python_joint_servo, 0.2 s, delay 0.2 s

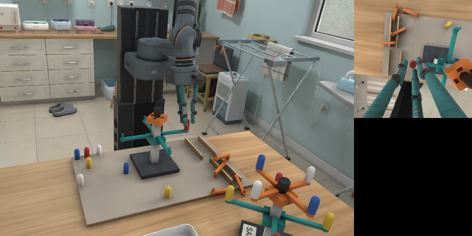R joints -51 82 24 130 22 23 68, 465 -4 1002, 21 7 -98, 75 -65 12, 30. Torso joints 858. Base. Camera 1320 -473 1467, -81 40 -43, 41 91 9
arm.servo_j([-0.890, 1.426, 0.420, 2.261, 0.385, 0.408, 1.185])
arm.gripper.move(0.030)
torso.move(0.858)
base.move(0.000, 0.000, 0.000)

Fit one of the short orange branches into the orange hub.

arm.servo_j([-0.866, 1.259, 0.334, 2.206, 0.116, 0.553, 1.545])
